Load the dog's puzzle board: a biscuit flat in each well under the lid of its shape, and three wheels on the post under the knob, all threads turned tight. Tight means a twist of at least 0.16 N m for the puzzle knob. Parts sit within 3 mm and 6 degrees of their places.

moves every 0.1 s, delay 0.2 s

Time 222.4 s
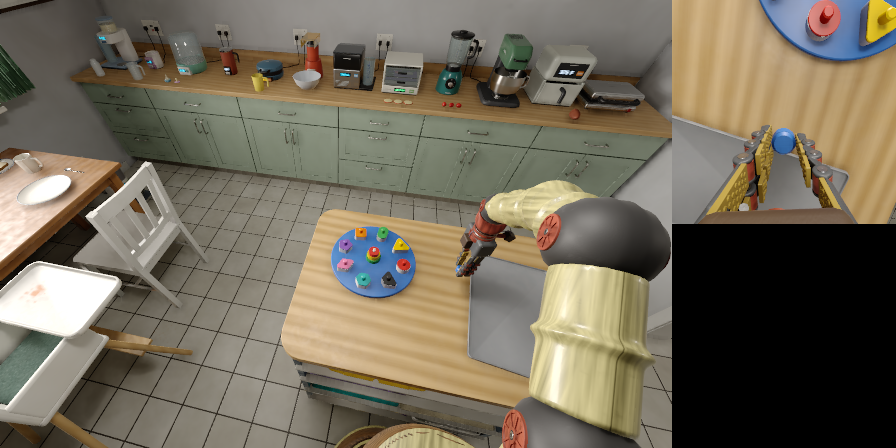C549 R603697374501600500492501600030e575563295

R447498520500470500500
R447499520500470501500
R447498520501470501500
R447498519501471501500
R447498519501471501500
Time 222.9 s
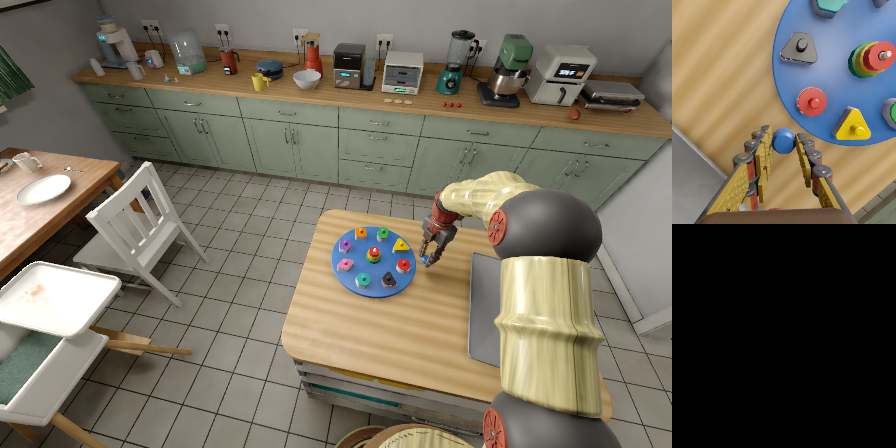C549 R576698385501600499443501582030e562565300

R447498519500470501500
R448499519500470501500
R450501519501472501500
R454502517501475501500
R466503512501481500500
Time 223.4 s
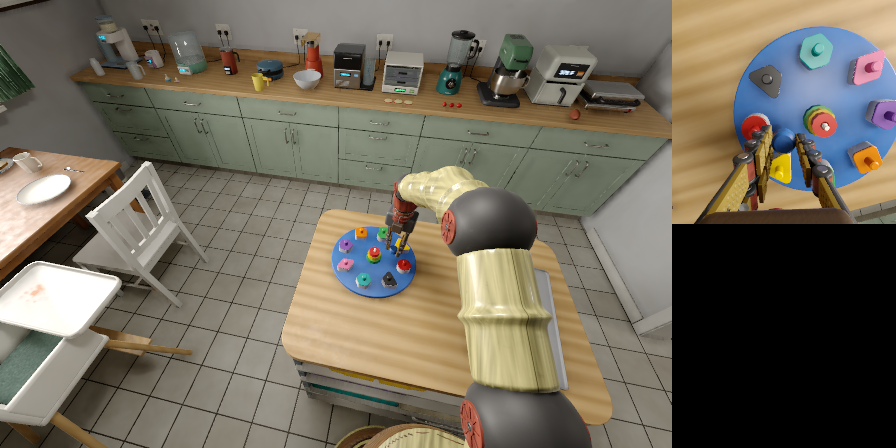C549 R549698395501600500410501543030e550569306

R479504507500488500500
R492502502500494501500
hold
hold
Re499501506
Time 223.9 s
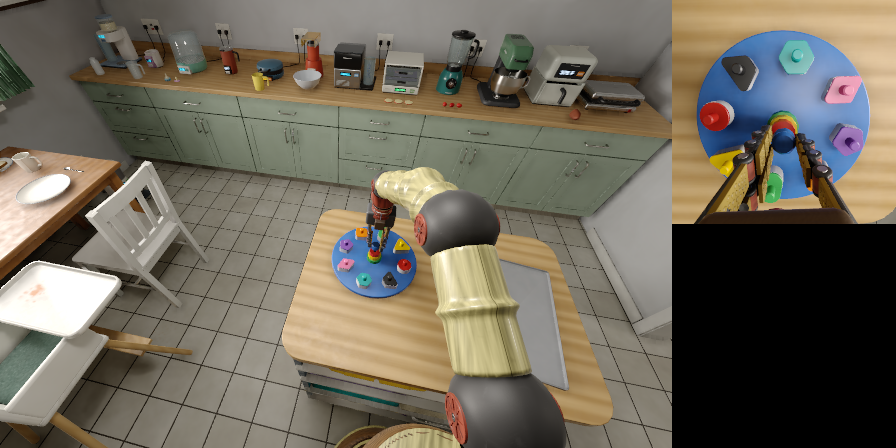C549 R537700400500600500402501519030e543574310

hold
hold
hold
hold
hold
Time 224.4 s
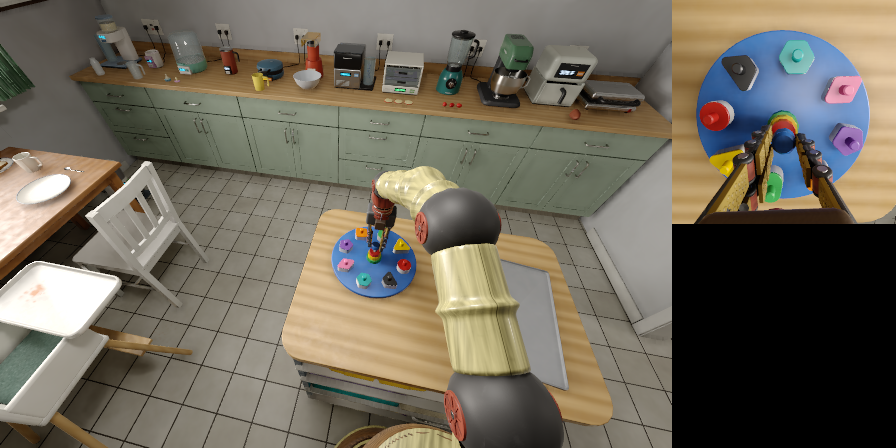C549 R537700400500600500402500519030e543574311

R502498498
R503498497
hold
R501497498
hold
hold
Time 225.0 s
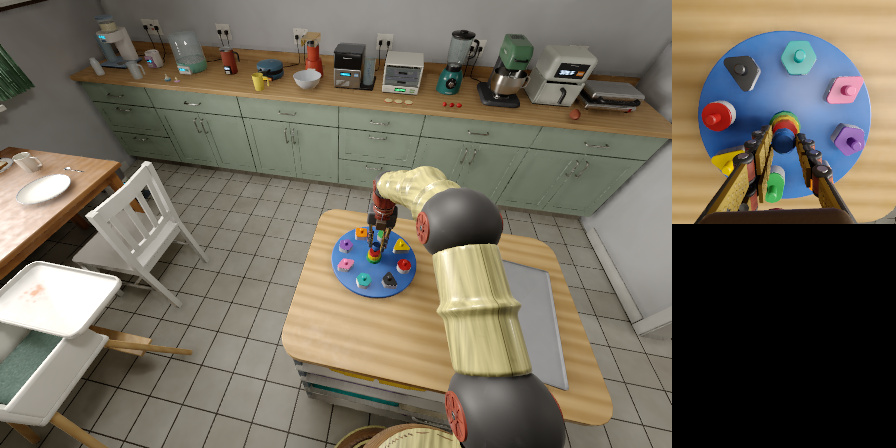C549 R537700400500600500402500519030e543573310

R500501499
R499504499
R499507499
R500508499
R501507499501500500500
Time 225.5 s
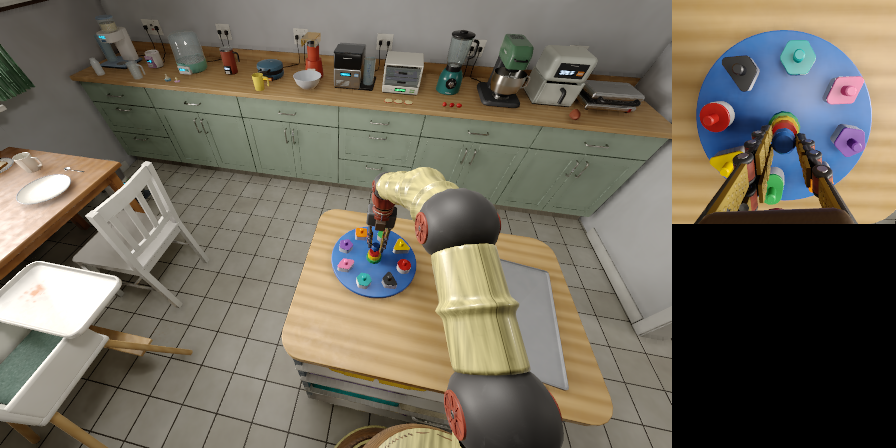C549 R537701400500600499402500519030e543574311

R501505499
hold
hold
R500500498500523500500
R500500498500546500500
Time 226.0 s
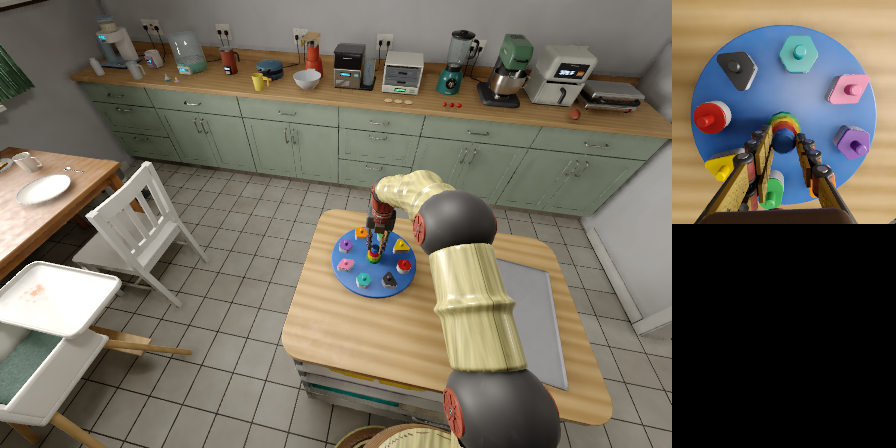C549 R537704400500600500402500519030e543576312

R501500498500559501500
R501500498500559501500
R501500498500559501500
R500500498500559501500
R500500498500560501500
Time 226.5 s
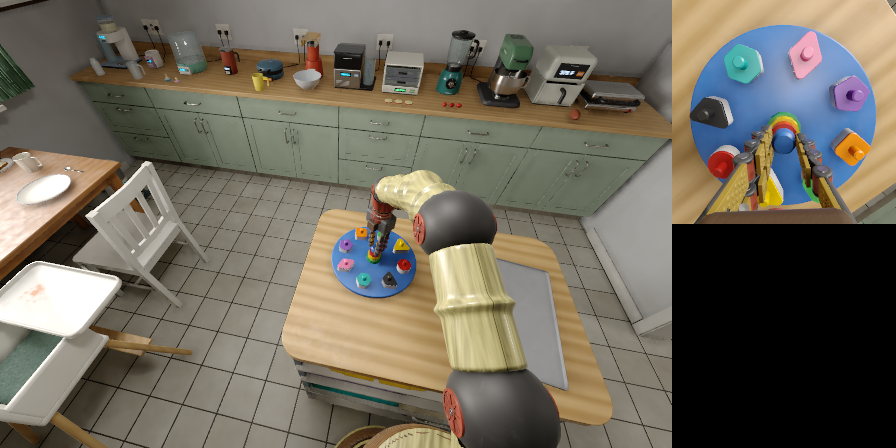C549 R537704401500600500446500584030e543576312

R500499497500560501500
R500499497500560501500
R500499497500559501500
R500499497500559501500
R500499497500559501500
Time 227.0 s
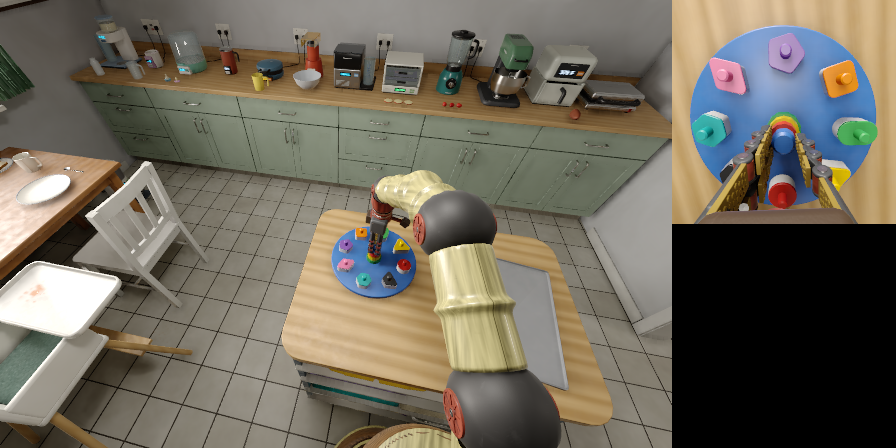C549 R537705400500600500544500590030e542576312

R500499497500560501500
R500499497500560501500
R500499498500560501500
R500499498500559501500
R500499498500559501500
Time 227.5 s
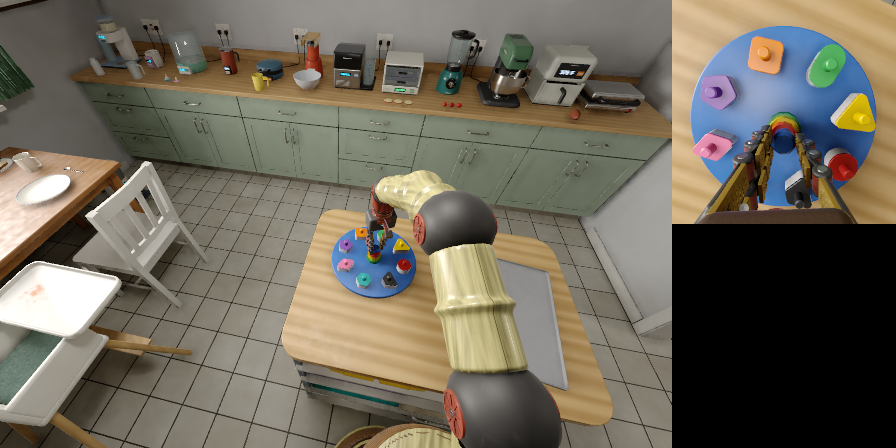C549 R537705400500600501600499508030e542576312

R500499498500559501500
R500499498500560501500
R500499498500559501500
R500498498501559501500
R500498498501559501500
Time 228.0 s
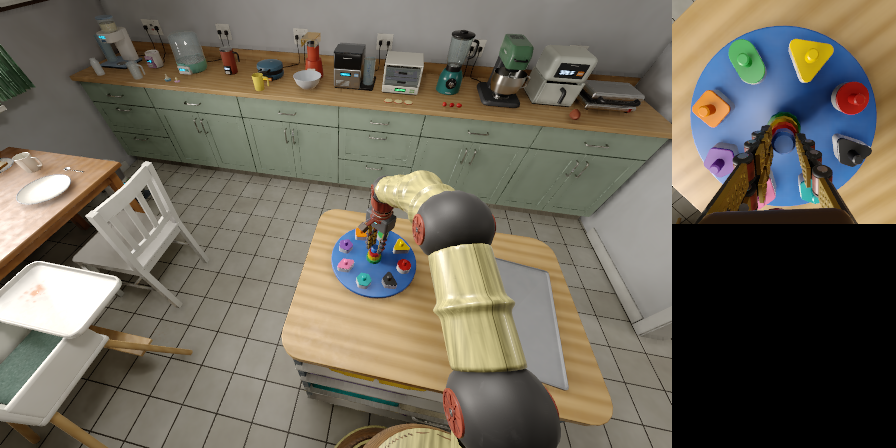C549 R537705400501600500558499419030e542576312

R500498498501559501500
R500498498501559501500
R500498498501559501500
R500498498501559501500
R500498498501559501500
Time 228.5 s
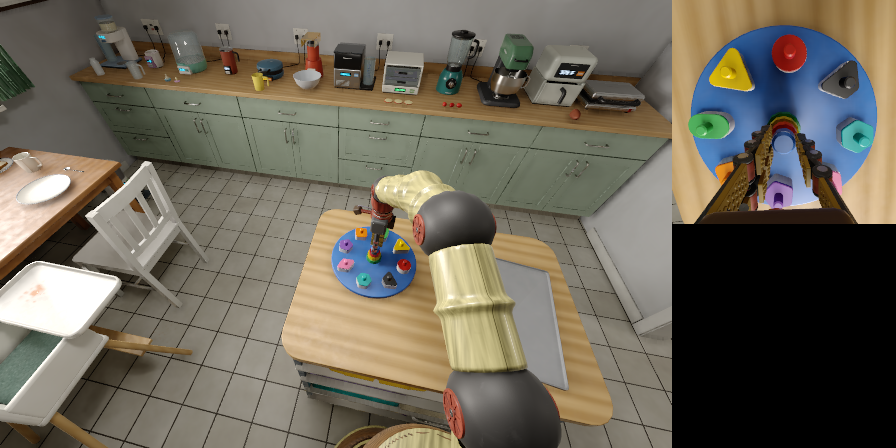C549 R537705400500600500460500408030e542576312

R500498498500555500500
R500498498500536500500
hold
hold
hold
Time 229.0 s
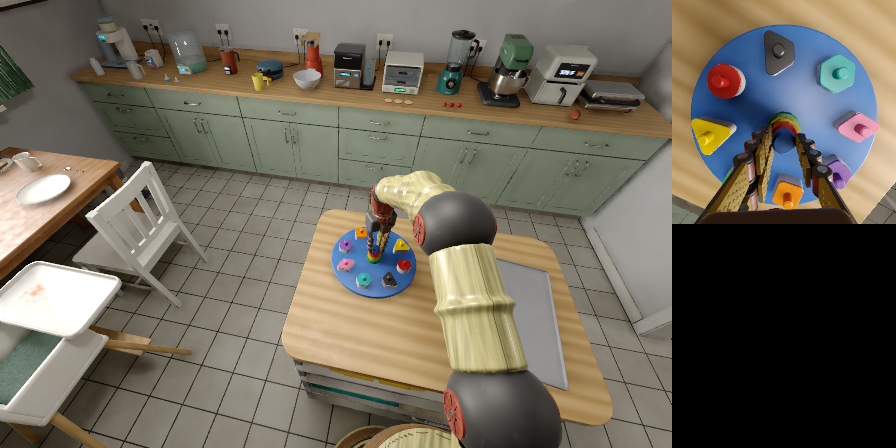C549 R537705400500600500405500468030e542576312

R500498498500500500510
R500498498500500500509
hold
hold
hold
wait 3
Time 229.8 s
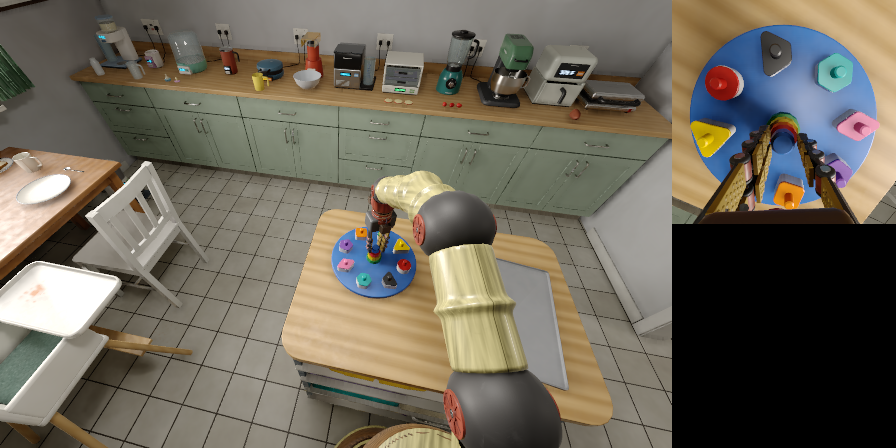C549 R537705400500600500405500468034e542576312

R501498499500487500500
R501498499500466500500
R501498499500448500500
R501498498500442500500
R501498498500441500500
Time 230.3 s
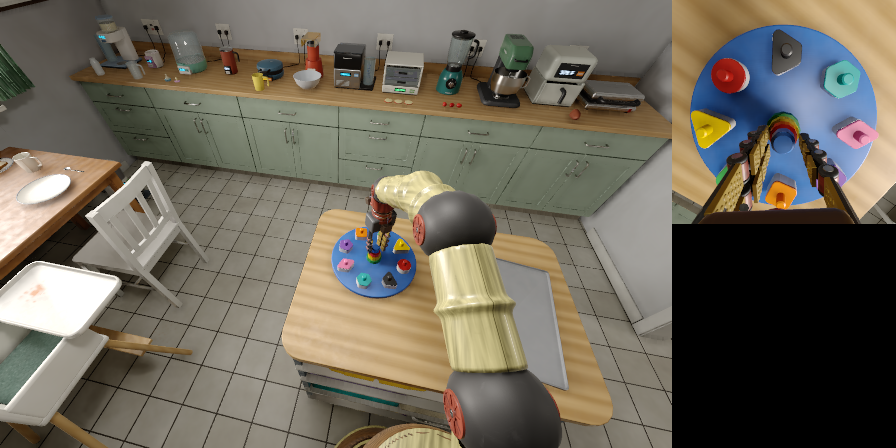C549 R537705400500600500414500449039e543576312

R501498498500441500500
R500498499501441500500
R500498499501441500500
R500498498500441500500
R501498498500441499500
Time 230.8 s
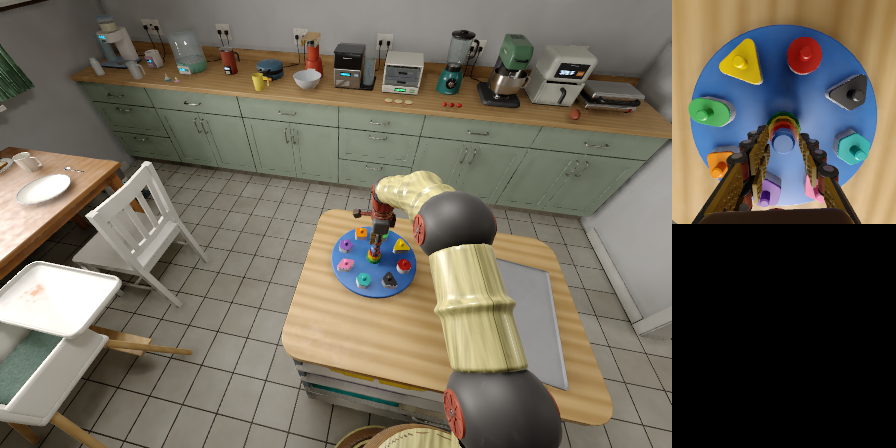C549 R537705400500600500499500400039e543576312

R501498499500442499500
R501498499500442500500
R501498499500441500500
R501498498500441500500
R500497498500441500500
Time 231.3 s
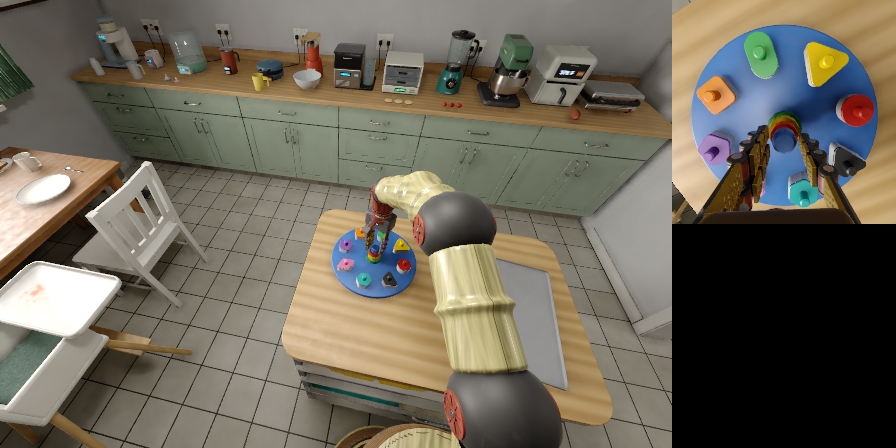C549 R537705400500600500585500447039e543576312

R500497498500441500500
R501498499501441500500
R501499499501441500500
R501498499500441499500
R500498498500441499500
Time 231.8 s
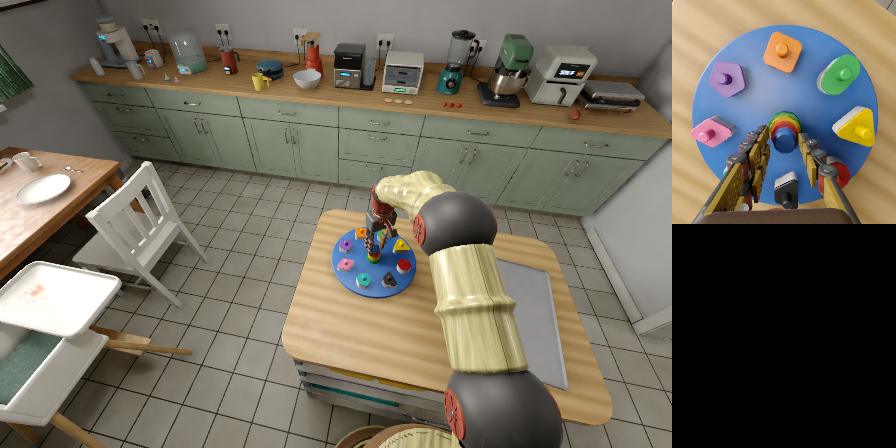C549 R537705400500600500589500546039e543576312

R500498498500442500500
R501498498501442500500
R501498499501441500500
R501498499500441500500
R500498499500453500500
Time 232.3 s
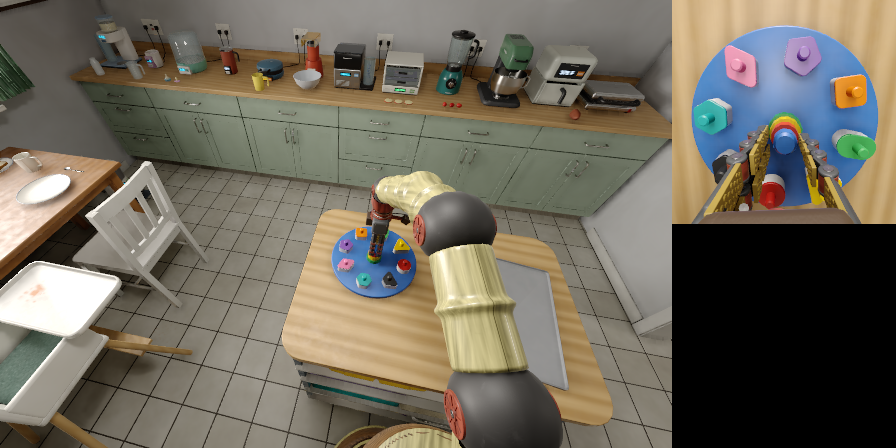C549 R537705400500600500507500600039e543576312

R501498499500475500500
Re498501506
hold
R500498498501501500484
hold
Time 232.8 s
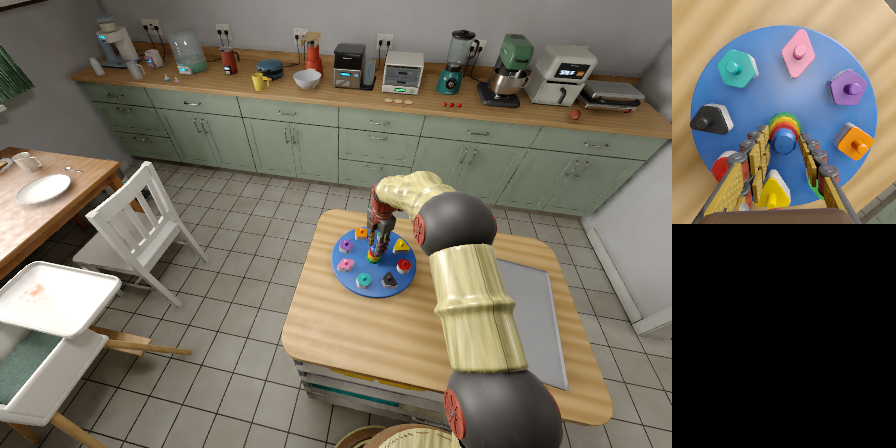C549 R537705400500600500446500584039e543576312

hold
hold
hold
hold
hold
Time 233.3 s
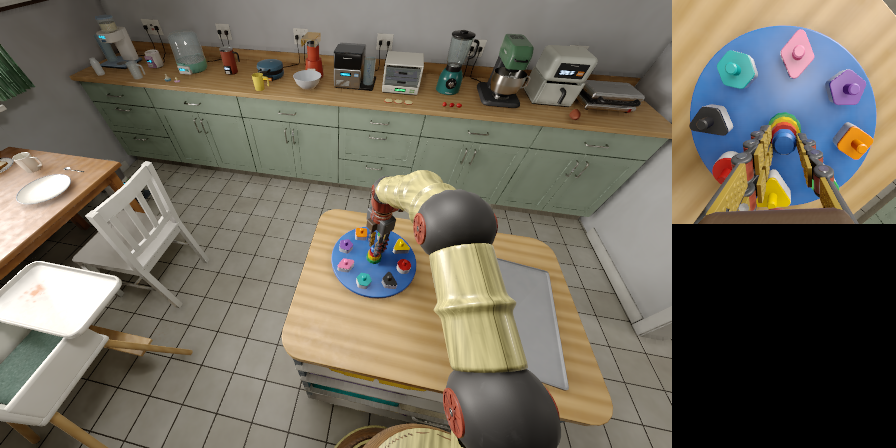C549 R537705400500600501446500584031e543576312

hold
R501498498500512500490
R501498498500534500500
R501498498499552500500
R501498498499558501500
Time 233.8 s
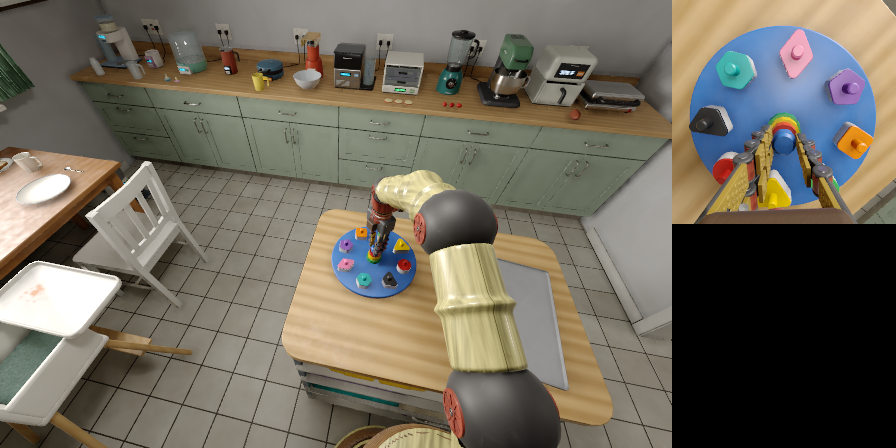C549 R537705400500600501451499587030e543575312

R501498498500559501500
R501498498500559500500
R501498497499559500500
R501498497499559501500
R501498497500559501500
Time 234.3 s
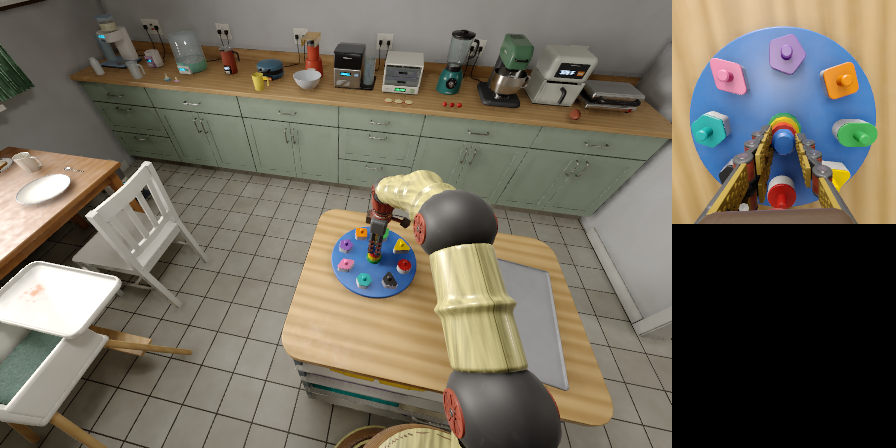C549 R537705400500600501544499590030e543576312

R501498497500559501500
R500498497499559501500
R500498497499559501500
R500498497499559501500
R500498497500559501500
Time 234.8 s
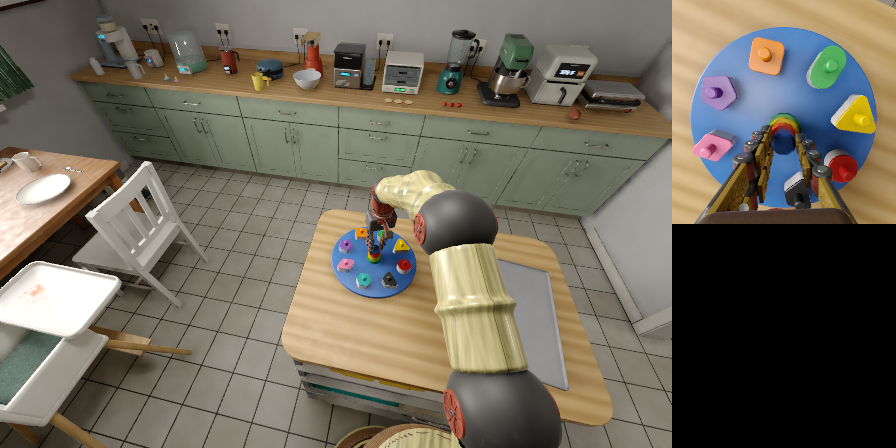C549 R537705400500600501600499509030e543576311

R499498497500559501500
R499498497500559501500
R499498497500559502500
R499498497500559502500
R499498498501559501500
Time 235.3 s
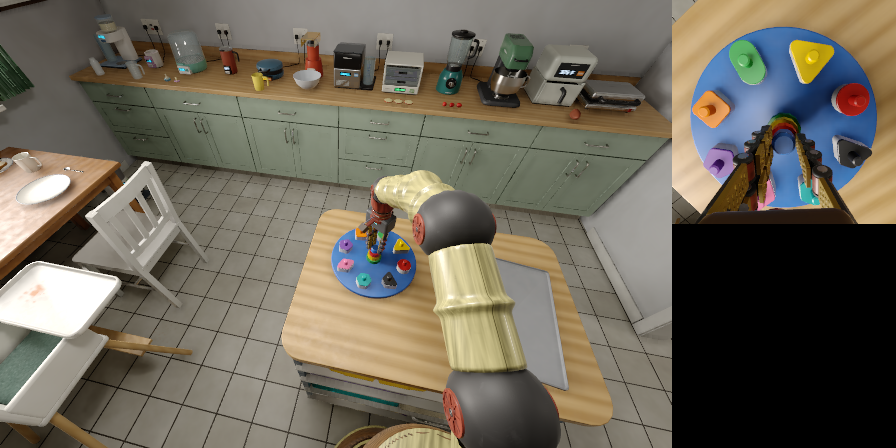C549 R537705400501600500567499426030e542576312

R499498498501559501500
R499498498501559501500
R499498498500559501500
R499498499500559501500
R499498499500559501500
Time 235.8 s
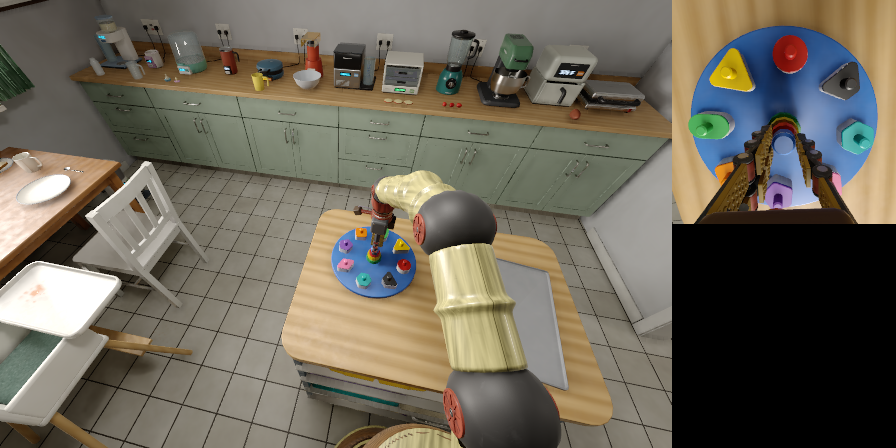C549 R537705400500600500461500408030e542576312

R499498499501547500500
R499498499501525500500
hold
R500498499500501501500
hold
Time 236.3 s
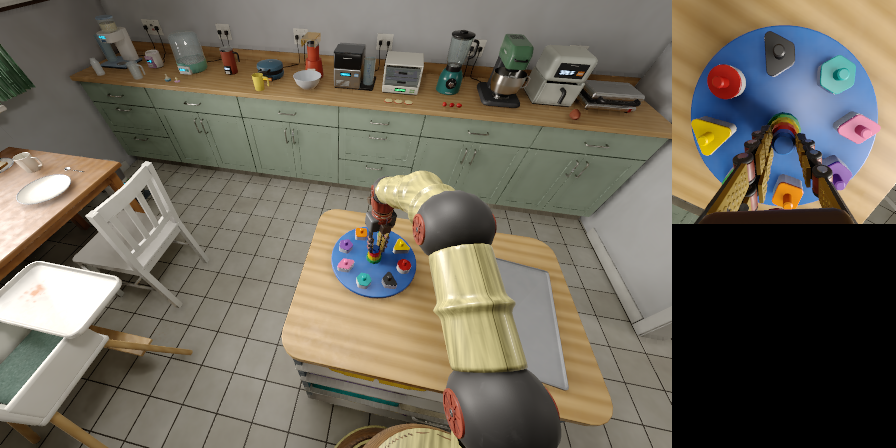C549 R537705400500600500406500467030e542576312

hold
R500498499500500500510
R500498499500500500509
hold
hold
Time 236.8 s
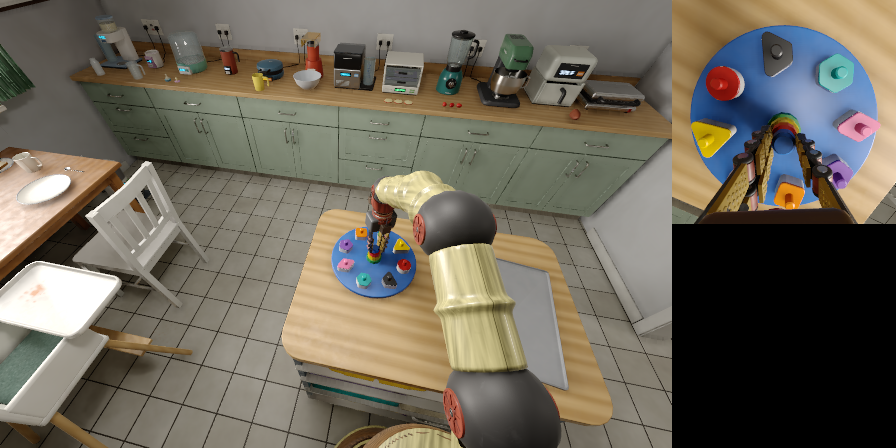C549 R537705400500600500405500468030e542576312

hold
hold
R501498498501496500500
R501498498501477500500
R500498498500456500500
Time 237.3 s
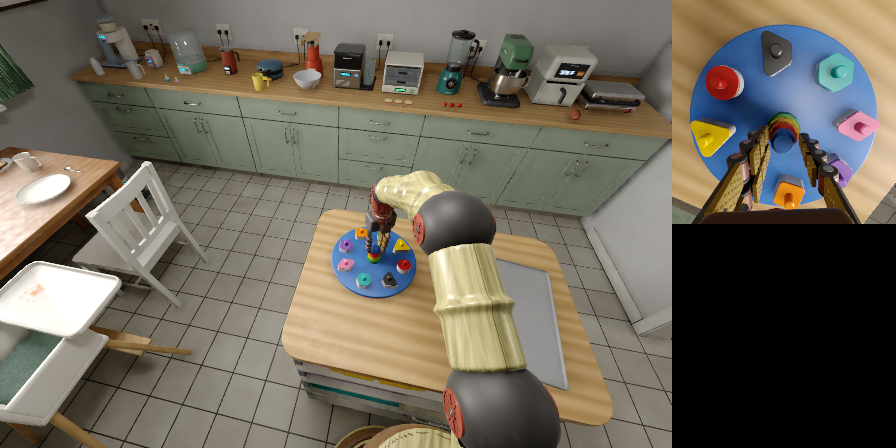C549 R537705400500600500405500468039e543576312

R500498499500444500500
R501498499500441500500
R501498499500441500500
R501498499500441500500
R500498498500441500500
